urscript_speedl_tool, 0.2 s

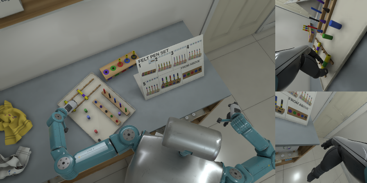R 501 1247 369, 0 100 0, 39 0 92, 96, tips 15 -12 123, 21 106 124, 4 106 125. L -409 1360 458, -33 87 37, -69 4 -72, 13, tips 15 -28 124, 15 -66 126, 7 -44 74. Base. Camera 1384, 0 93 38, 100 0 0

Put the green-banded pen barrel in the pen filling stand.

speedl(in_tool([0.000, 0.000, 0.000, 0.00, 0.00, 0.00]), a=5) # right
rq_move(0) # right
set_thumb([0.000, 0.000, 0.000]) # right
set_index([0.000, 0.000, 0.000]) # right
set_middle([0.000, 0.000, 0.000]) # right
speedl(in_tool([0.000, 0.000, 0.000, 0.00, 0.00, 0.00]), a=5) # left
rq_move(236) # left
set_thumb([-0.001, -0.023, 0.000]) # left
set_index([0.003, 0.032, 0.000]) # left
set_middle([0.000, 0.000, 0.000]) # left
set_base([0.000, 0.000, 0.00])
